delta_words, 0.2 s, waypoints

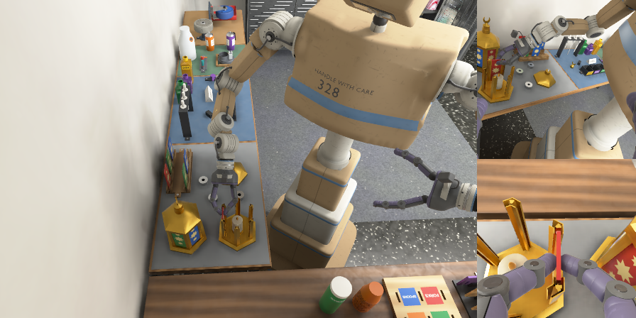R -56 941 554, -5 68 -73, -100 -3 4, 0, tips 0 -7 146, 0 9 146. L 376 631 465, -73 36 59, 45 -39 80, 126, tips 0 75 146, 0 -74 147. Base. Camera 1074, 0 77 64, 100 0 0

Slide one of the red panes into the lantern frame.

R up 15 away 1 open 5t500496500i500504500 L right 0 tipaway 0 B500500500
